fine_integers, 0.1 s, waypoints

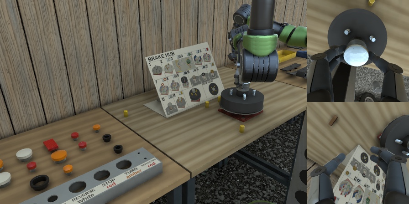R 458 -181 203, 0 0 -100, -80 60 0, 59, tips 0 -39 145, 12 38 146, -12 37 146. L 296 -44 147, -1 2 -100, 19 -98 -2, 46, tips 0 29 143, 12 -34 146, -12 -34 146. Base. Camera -415 961 618, 74 -52 -43, -59 -81 -5
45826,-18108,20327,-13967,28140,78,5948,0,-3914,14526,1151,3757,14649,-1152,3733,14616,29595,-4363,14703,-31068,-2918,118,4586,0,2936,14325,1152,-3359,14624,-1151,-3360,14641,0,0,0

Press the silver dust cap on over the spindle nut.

45805,-18091,20289,-14043,28081,66,5972,0,-3888,14524,1151,3790,14652,-1152,3767,14620,29566,-4306,14933,-30982,-3131,178,3999,0,3036,14325,1151,-3459,14624,-1152,-3460,14641,25,25,5
